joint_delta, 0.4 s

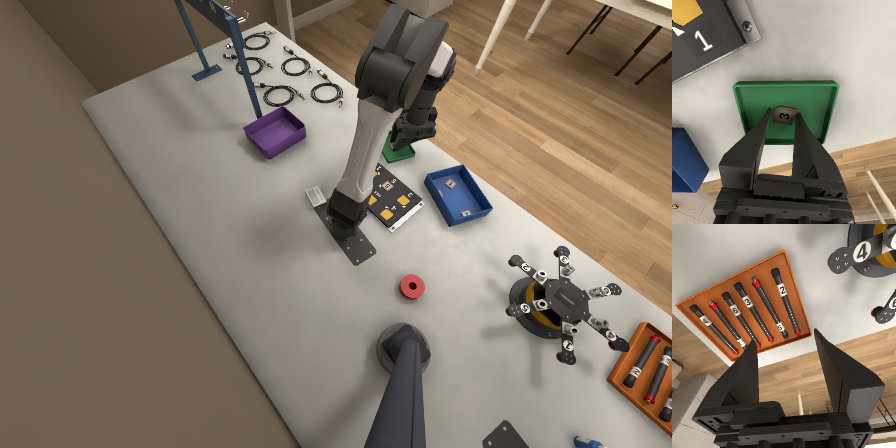R joints 0 22 78 77 89 2, 398 -294 120, 4 2 -100, 4 100 2, 75. L joints -22 20 105 56 90 -48, 339 447 17, -1 0 -100, 44 90 -1, 34. Camera -125 53 625, 25 38 -89, 84 -55 0

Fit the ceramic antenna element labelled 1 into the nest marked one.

L550450476558496479500
